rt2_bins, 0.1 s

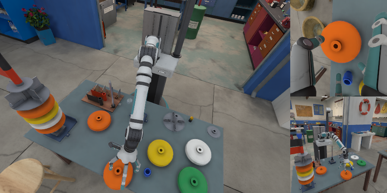R 827 146 100, 34 -7 -94, -60 76 -27, 124, tips 0 -70 147, 113 -37 129, 41 57 147, -41 57 147, -113 -37 129. Base. Camera 1009 274 913, -65 -19 -74, -37 93 8

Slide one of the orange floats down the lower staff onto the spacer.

0 129 128 128 127 127 128 55 128 128 128 128 128 128 128 128 128 128 128 128 128 128 128 128 128 128
